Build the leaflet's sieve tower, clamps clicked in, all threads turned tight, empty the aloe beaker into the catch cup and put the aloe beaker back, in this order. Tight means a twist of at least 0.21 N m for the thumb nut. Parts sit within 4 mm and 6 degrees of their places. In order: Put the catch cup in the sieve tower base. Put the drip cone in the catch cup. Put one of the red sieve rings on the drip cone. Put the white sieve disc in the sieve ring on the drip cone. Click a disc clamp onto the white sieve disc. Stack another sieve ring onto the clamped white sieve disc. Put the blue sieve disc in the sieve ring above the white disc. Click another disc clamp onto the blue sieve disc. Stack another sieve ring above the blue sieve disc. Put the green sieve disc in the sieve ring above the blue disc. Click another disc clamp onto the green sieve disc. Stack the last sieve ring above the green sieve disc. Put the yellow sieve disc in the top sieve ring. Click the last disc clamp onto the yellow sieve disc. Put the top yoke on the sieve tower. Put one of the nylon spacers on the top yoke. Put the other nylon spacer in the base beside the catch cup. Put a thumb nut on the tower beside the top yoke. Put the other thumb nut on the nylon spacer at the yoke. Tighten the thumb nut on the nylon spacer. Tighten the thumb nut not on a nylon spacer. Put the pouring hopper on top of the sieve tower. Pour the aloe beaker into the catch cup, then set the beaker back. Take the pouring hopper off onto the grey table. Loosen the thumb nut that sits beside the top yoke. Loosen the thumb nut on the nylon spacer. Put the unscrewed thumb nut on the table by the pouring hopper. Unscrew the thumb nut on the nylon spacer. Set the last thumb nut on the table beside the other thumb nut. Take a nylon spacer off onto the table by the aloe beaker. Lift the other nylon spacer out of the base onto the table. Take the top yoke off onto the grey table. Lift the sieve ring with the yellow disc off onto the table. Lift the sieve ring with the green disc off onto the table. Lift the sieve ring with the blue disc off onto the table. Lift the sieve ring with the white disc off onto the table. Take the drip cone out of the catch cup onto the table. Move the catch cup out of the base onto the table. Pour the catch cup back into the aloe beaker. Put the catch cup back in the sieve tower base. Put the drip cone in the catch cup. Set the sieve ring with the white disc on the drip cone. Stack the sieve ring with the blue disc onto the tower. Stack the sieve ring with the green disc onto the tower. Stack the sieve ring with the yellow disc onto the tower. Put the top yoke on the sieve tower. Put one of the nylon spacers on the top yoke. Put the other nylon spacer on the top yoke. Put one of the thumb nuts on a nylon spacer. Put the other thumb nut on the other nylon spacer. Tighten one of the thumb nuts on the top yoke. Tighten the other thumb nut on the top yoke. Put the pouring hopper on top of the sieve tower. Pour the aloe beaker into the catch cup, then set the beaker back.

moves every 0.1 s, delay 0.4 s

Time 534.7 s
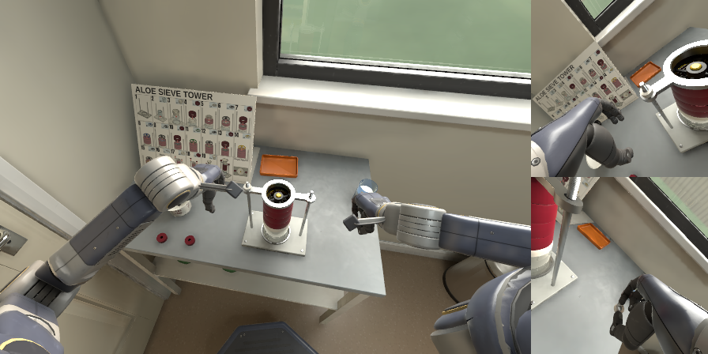C551 R559637327500600501496499600005t518532606i518560608m506545564r490542557l478541552e624555265 L465625334501600500492500400050t515486624i524422625m507421625r490460566l479461560e401606273 E495552

R467461502500498500500e491504526 L471537488500485501500t500494499i500503499m500503499r500500499l500500499e499504465
R465465500e487509533 L473536489500486501500t500501500i500499500m500499500r500500501l500500501e498500471
R464476500500499500500e482515541 L480527491500490500500
R465488500500499500500e479515542 L487517494500494500500
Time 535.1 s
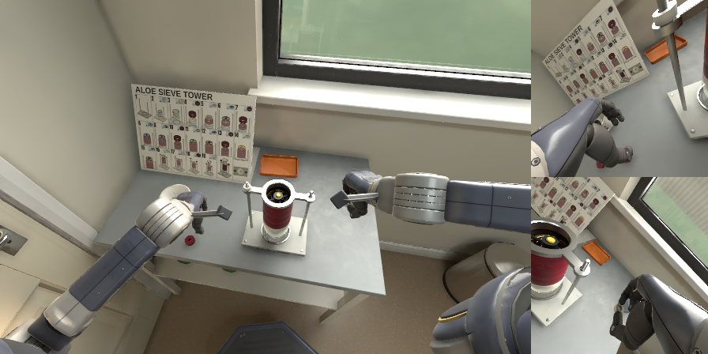C551 R547617328501600501493499600005t518532606i518560608m506545564r490542557l478541552e620540274 L453643328501600500516500401044t515483624i524424625m506424625r490460565l479461559e402615251 E495552

R472497499 L493508497
R481500499500499500500
R491501498
hold
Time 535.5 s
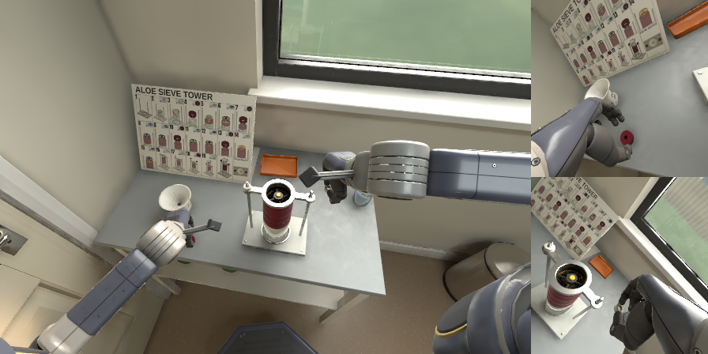C551 R532605329500600501491499600005t518532606i518560608m506545564r490542557l478541552e614543288 L443656324500600500534500406043t515482624i524424625m507424625r490460566l479461560e402616239 E495552

hold
hold
hold
hold
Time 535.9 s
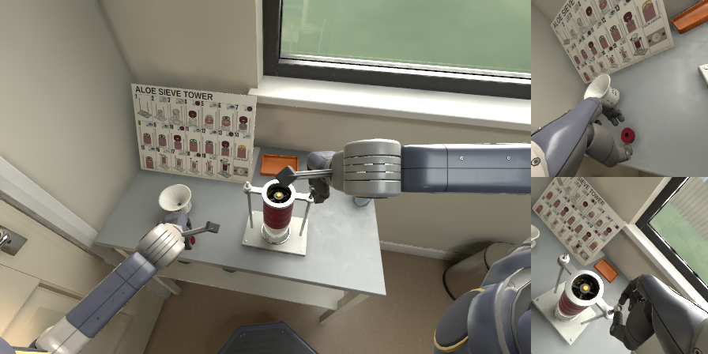C551 R525605328501600501490499599005t518532606i518560608m506545564r490542557l478541552e607545299 L442658324500600500535500406044t515483624i524424625m507424625r490460566l479461560e401615237 E495552

L500500499
R500500499
hold
R501500499
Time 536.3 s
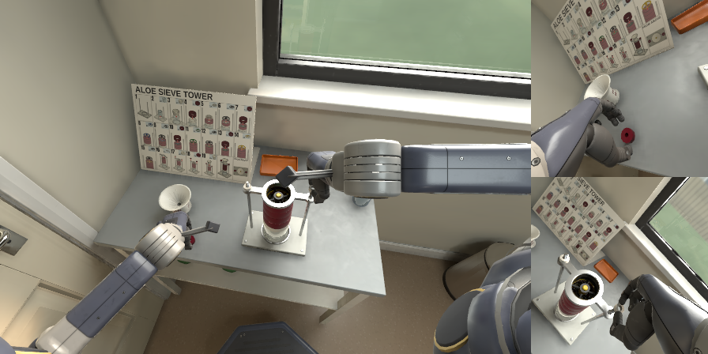C551 R525605328500600501490499599005t518532606i518560608m506545564r490542557l478541552e607545299 L442658324500600500535500406044t515483624i524424625m507424625r490460566l479461560e401615237 E495552

hold
hold
hold
R499506499 L500505499500499500500
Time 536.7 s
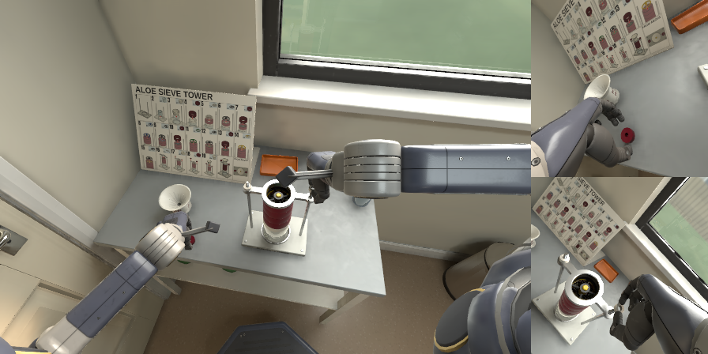C551 R525605328500600501490499599005t518532606i518560608m506545564r490542557l478541552e607545299 L442658324500600500535500406044t515483624i524424625m507424625r490460566l479461560e401615237 E495552

R499513499 L500510499
R500513499 L500511500
R500510499 L500509500
R500508499 L500505499
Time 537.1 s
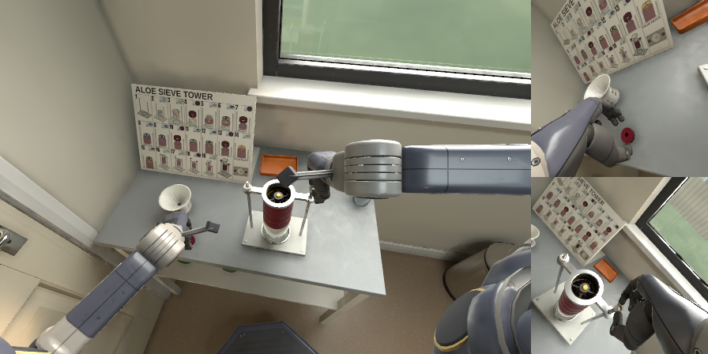C551 R526605328500600501490499599005t518532606i518560608m506545564r490542557l478541552e607545298 L442658324500600500535500406044t515483624i524424625m507424625r490460566l479461560e401615237 E495552

R500506499
R500503499
L500499499
hold
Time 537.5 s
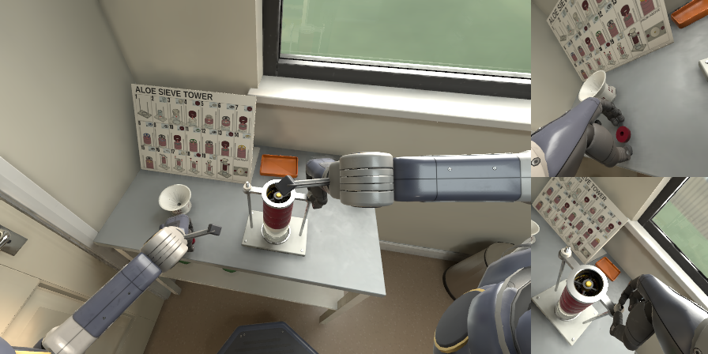C551 R526611328500600501490500599005t518532606i518560608m506545564r490542557l478541552e607549299 L442663324500600500535500406044t515483624i524424625m507424625r490460566l479461560e402616237 E495552

hold
Rt500501500i501496498 L500500499t500495500i500504500m500504500
R500498499i500499499e500496500 Lt500488500i500512500m500512500
Rt500499500i500501500e500496500 Lt500488500i500512500m500512500
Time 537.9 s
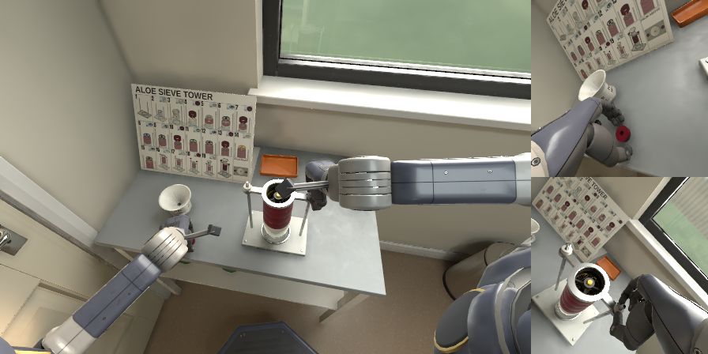C551 R526612328500600501490499599005t518532606i518560608m506545564r490542557l478541552e606550300 L442663324500600500536500407044t515483624i524424625m507424625r490460566l479461560e402616237 E495552

R500498499t500498500i500502500 L500500499t500498500i500501500m500501500
R500496498t500496501i500503500 Lt500495498i499502499m500501499r500500498l500500498
R500493499t500495500i500504500 Lt501490497i499503498m500503498r500500497l501500497
R500485499t500493500i499508500m500499504r500499504l500499503 Lt501488497i499507498m499507498
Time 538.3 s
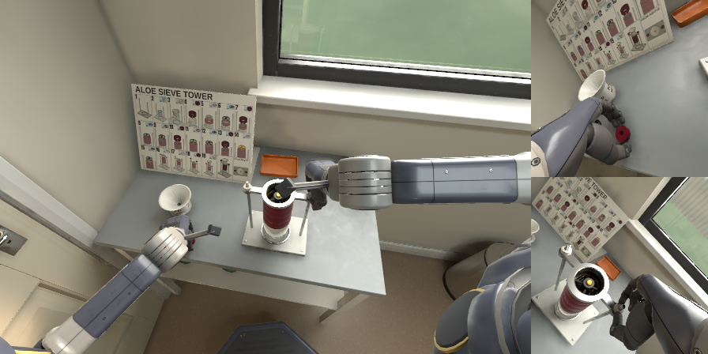C551 R526612329500600501490499599006t517532607i518560608m506545564r490542557l478541552e606549299 L442663324500600500535500407030t515476625i524431626m507431625r490460566l479461560e402616237 E495552

R500478499t500496499i499506500m500500506 Lr500500497l501499497
R502482498m500500506 L500497499r500500497
R506492498m500500506r500500502l501498503e505493492 L500493499l501500498
R516504496r500500502l501498503e515499481 L504483498500501500500m500504499r500500497l500500498
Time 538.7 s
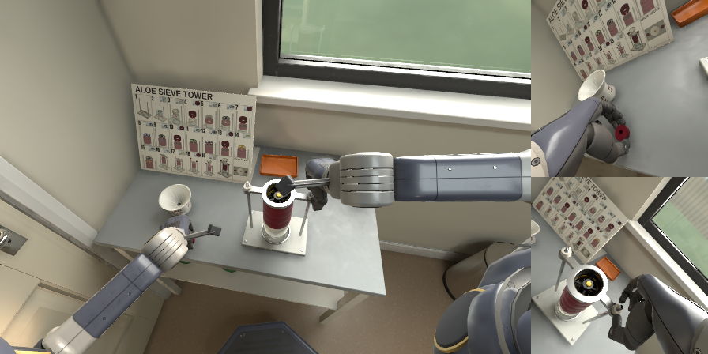C551 R526609328500600501490499599012t517527607i518564608m506545564r490542557l478541552e606548299 L442663324500600500536500407024t515472624i523433625m507433625r490460564l479461558e402616237 E495552

R526514494l501499503 L510471497500503500500
R534524492m500500501r500500502 L520461494500506500500r500499497l500500498
R537532491500501501500r500500502 L528455492500507500500
R536537491r500500502l500501501e522518451 L532454492500507500500t500490498r500499498l500499498
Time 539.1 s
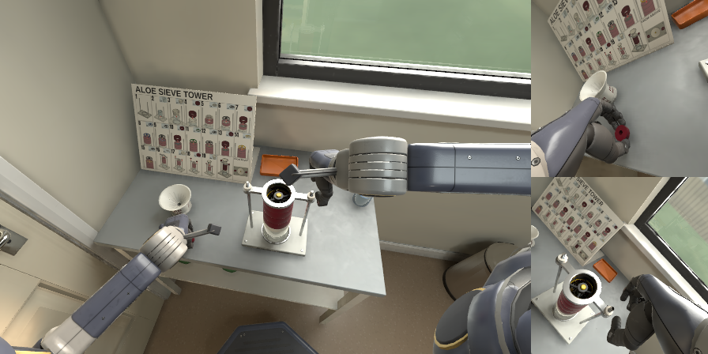C551 R528604328500600501490499599018t517524607i517569608m506544572r490541562l478539556e608545297 L442661324500600500535500406024t515472624i523434625m506434625r490460561l479460555e402616237 E495552

R533538491r500500502 L532457492500507500500
R531537493l500500501 L529462492500507500500e518505536
R529533494r500499501 L527466493500506500500i500505499r499499499l500499499e514499541
R522524496 L526468495500506500500
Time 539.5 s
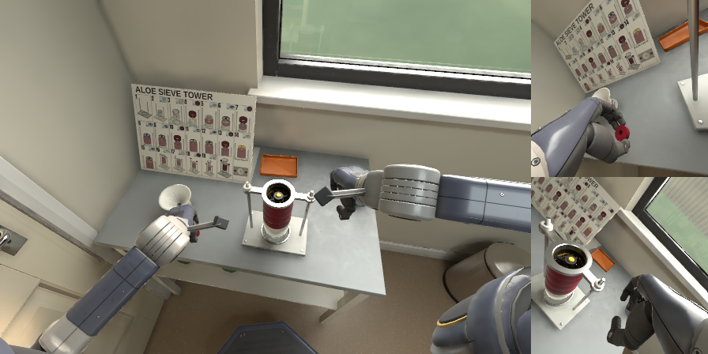C551 R542616325500600500491500600018t517524607i517569608m506544574r490541564l479538558e619551280 L451643322500600500527500404024t515472624i523434625m506433625r490459558l479460553e404617242 E495552

R514514497 L526470495500506500500
R506506498 L524473496500505500500m500505498r500499499
L523476497500505500500e511483542
L520480499500504499500e492463549
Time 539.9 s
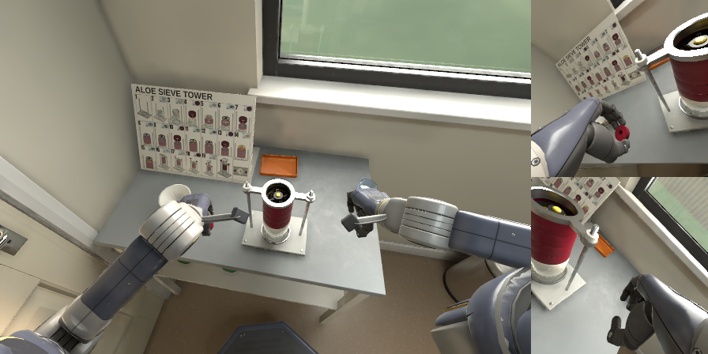C551 R555631323500600500491500600018t517524607i517569608m506544574r490540566l478539559e624557261 L464627319500600500518500402024t515472624i524434625m506433625r490458557l478459552e411620257 E495552

L516484499500503499500e484453548
L518482499500503500500e494451546
L528475499500505500500e510447548
R500500499 L538470501500507500500e522443546
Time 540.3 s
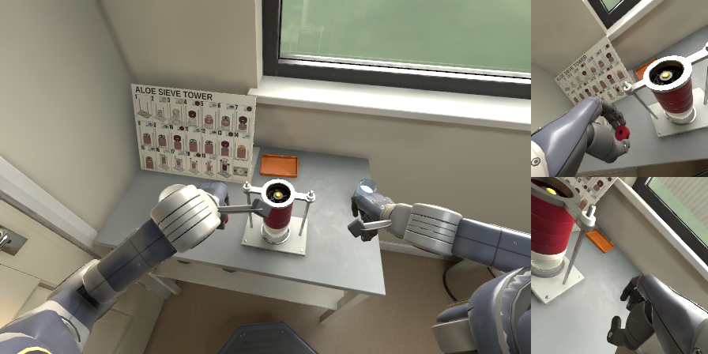C551 R558634322500600500491500600018t517524607i517569608m506544574r490540566l478539560e625558256 L475616318500600500510500401023t515472624i524434625m506433625r490458556l478458551e417614276 E495552

R501500499 L545471504500507500500e530443540
L549475507500508500500e533445531
L551483510499508499500e532448522
L551492512500507499500e531454515
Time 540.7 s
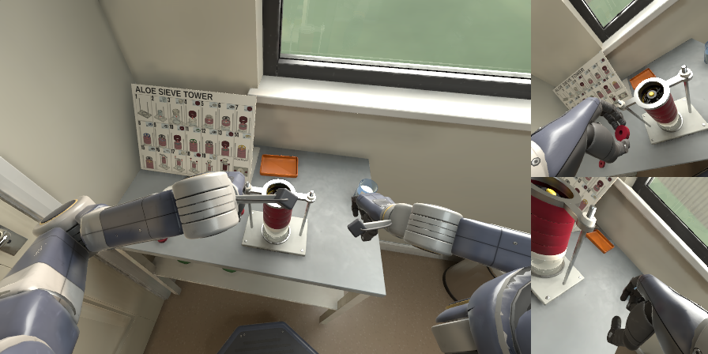C551 R558634322500600500491500600018t517524607i517569608m506544574r490540566l478539560e625558256 L485607318500600500504500400023t515472624i524434625m506433625r490457556l478458551e416593297 E495552

L550500515500507499500e532471509
L543504514500506499500
L530505510500505499500
L516504506
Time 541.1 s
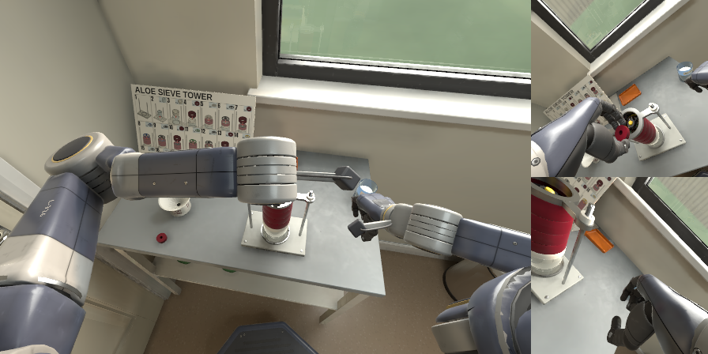C551 R558634322500600500491500600018t517524607i517569608m506544574r490540566l478539560e625558256 L507598322499600500493500400023t515472624i524434625m506433625r490457556l478458551e429568312 E495552

L505502502501501500500
L499501500
hold
hold
